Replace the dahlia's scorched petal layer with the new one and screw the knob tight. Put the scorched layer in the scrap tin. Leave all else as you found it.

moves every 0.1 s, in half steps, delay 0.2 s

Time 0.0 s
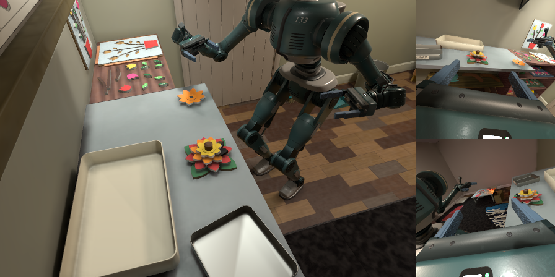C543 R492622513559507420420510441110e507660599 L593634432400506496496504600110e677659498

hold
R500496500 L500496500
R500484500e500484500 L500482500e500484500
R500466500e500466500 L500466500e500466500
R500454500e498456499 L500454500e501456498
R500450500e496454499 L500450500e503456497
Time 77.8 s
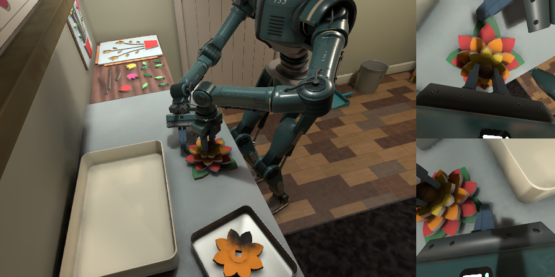C543 R467673424502572431400498496000e496632531 L493664416500600500570500572028e562598391

L498504499500608500500
L498504499500608500500e500488497
L498504499500608500500
L498504499500608500500
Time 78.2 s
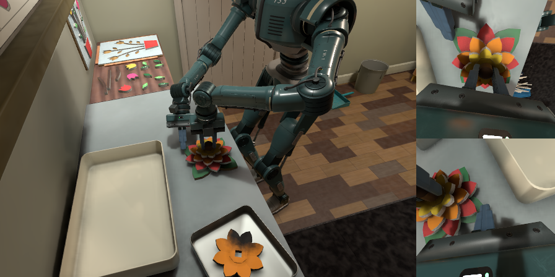C543 R467673424502572431400498496000e496632531 L493664416500600501600500499028e562597390

L500504500500606500500
L500504500499606502500
L498504499500608500500
L498504499500608500500
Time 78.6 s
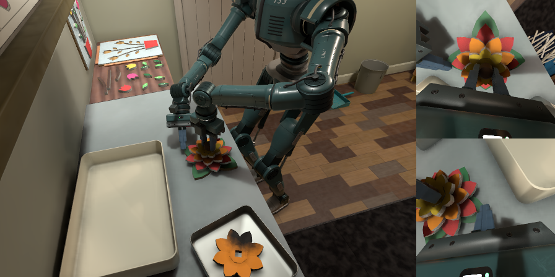C543 R467673424502572431400498496000e496632531 L493664416500600501569501428028e562595390

L500504500502602501509
L500504500500568500500
L498502499500528500500
L497500500500498500500
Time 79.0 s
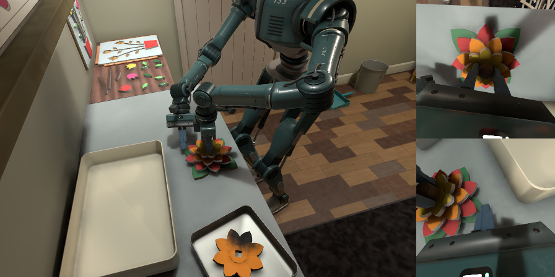C543 R467673424502572431400498496000e496632531 L493664416500600501500501400037e562594390

L498500499500476500500
L500500500500440500500
L500500500500406500500e504498498
L500502500500392500500
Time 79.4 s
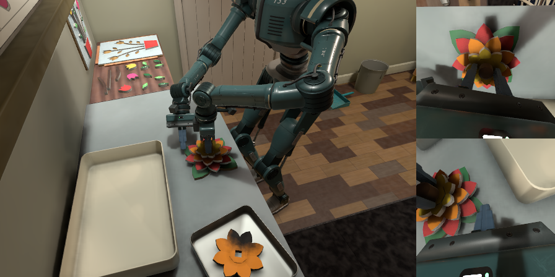C543 R467673424502572431400498496000e496632531 L492664416500600501508501400037e561594390

L498502499500390500500
L500502500500390500500
L500500500500388500500
L498500499502388501500
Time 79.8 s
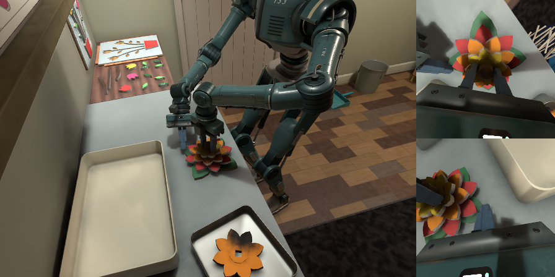C543 R467673424502572431400498496000e496632531 L493664416500600500578501437037e562594390

L498500499502390501500
L501502498501390498500
L500502500501388498500
L498500499500388500500e500500500
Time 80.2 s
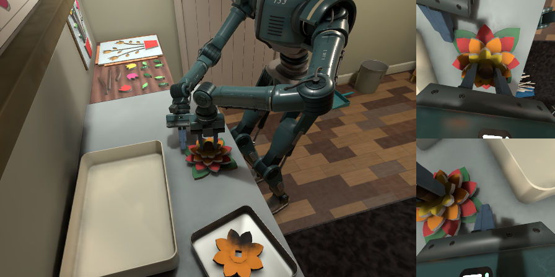C543 R467673424502572431400498496000e496632531 L493664416499600501599501515037e562596390

L498500499500390500500
L500500500500390500500
L500502500500390500500
L498500499500388500500
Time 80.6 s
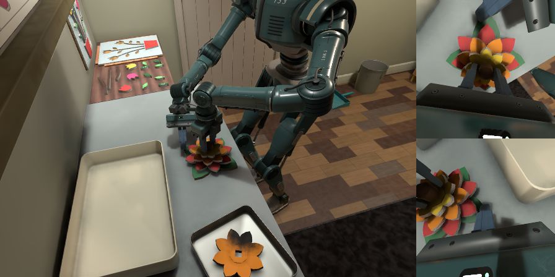C543 R467673424502572431400498496000e496632531 L493664416500600501555500584037e562597391

L500502500501388498500
L500502500500390500500
L498502499500390500500
L500500500500388500500
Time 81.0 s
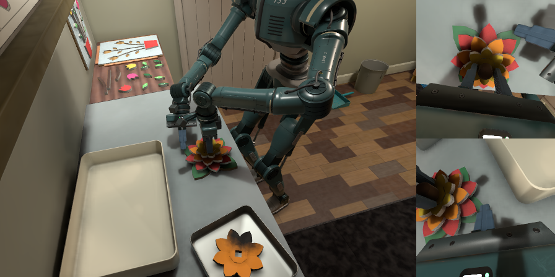C543 R467673424502572431400498496000e496632531 L493664416500600501474499597037e563600391

L500500500500388500500
L500502500500390500500e502506501
L498502499501390498500
L498500499501390498500
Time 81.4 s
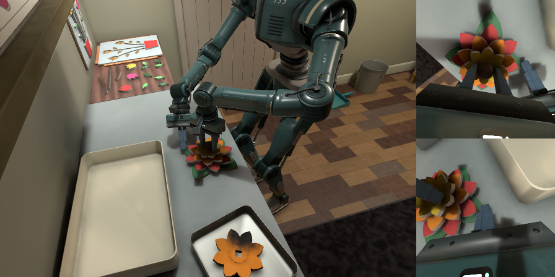C543 R467673424502572431400498496000e496632531 L493664416499600501411499545037e564602391

L500500500500390500500
L500502500500388500500
L500502500500394500488
L498502499500426500500
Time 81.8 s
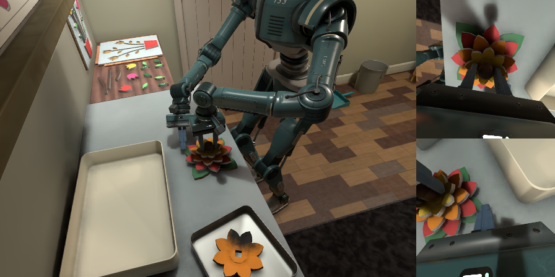C543 R467673424502572431400498496000e496632531 L493664416499600501406500465037e564604392

L500500500500462500500
L500500500500484500500
hold
hold
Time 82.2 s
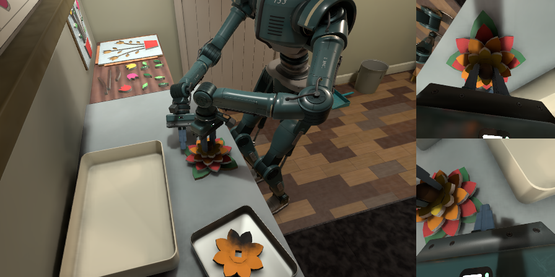C543 R467673424502572431400498496000e496632531 L493664416499600500433500426029e564606393

L498500499
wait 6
L498500499500544500500e498488496
L498500499500588500500
L498500499500604500500
